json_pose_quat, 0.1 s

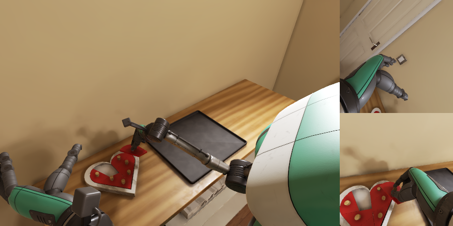R 559 -331 103, 40 18 -90, 42 -91 0, 1, tips 15 35 124, 16 57 126, 7 44 65, -10 41 58, -21 41 52. L 518 43 439, 61 -79 3, -79 -61 -4, 96, tips 15 12 123, 21 -106 124, 4 -106 125, -13 -107 122, -28 -104 102. Base. Camera 211 227 748, 27 -76 -60, -94 -35 3
{"right": {"position": [0.559, -0.331, 0.103], "rotation": [0.048, -0.951, -0.211, -0.219], "gripper": 0.001, "thumb": [0.015, 0.035, 0.124], "index": [0.016, 0.057, 0.126], "middle": [0.007, 0.044, 0.065], "ring": [-0.010, 0.041, 0.058], "little": [-0.021, 0.041, 0.052]}, "left": {"position": [0.518, 0.043, 0.439], "rotation": [0.303, 0.618, -0.320, 0.651], "gripper": 0.096, "thumb": [0.015, 0.012, 0.123], "index": [0.021, -0.106, 0.124], "middle": [0.004, -0.106, 0.125], "ring": [-0.013, -0.107, 0.122], "little": [-0.028, -0.104, 0.102]}, "base": [0.000, 0.000, 0.000]}

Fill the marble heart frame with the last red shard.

{"right": {"position": [0.599, -0.285, 0.100], "rotation": [0.042, -0.957, -0.186, -0.220], "gripper": 0.000, "thumb": [0.016, 0.044, 0.122], "index": [0.018, 0.048, 0.123], "middle": [0.006, 0.044, 0.065], "ring": [-0.010, 0.042, 0.058], "little": [-0.021, 0.040, 0.053]}, "left": {"rotation": [0.304, 0.618, -0.321, 0.651]}}
